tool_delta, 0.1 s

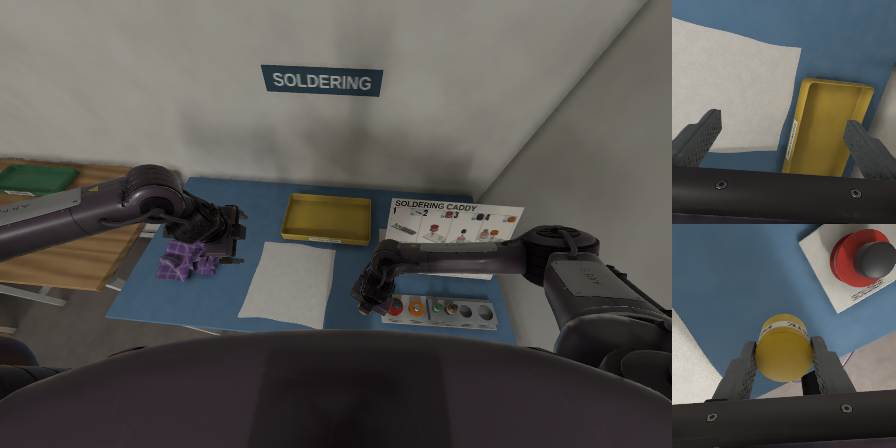R 99 736 166, -1 100 0, 85 1 -52, 47. L -258 534 294, 0 94 34, 0 -34 94, 110. Base. Head 0 57. Camera 840, 0 84 54, 100 0 0

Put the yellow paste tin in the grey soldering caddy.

R517529468500500490490 L500500500 B500500500
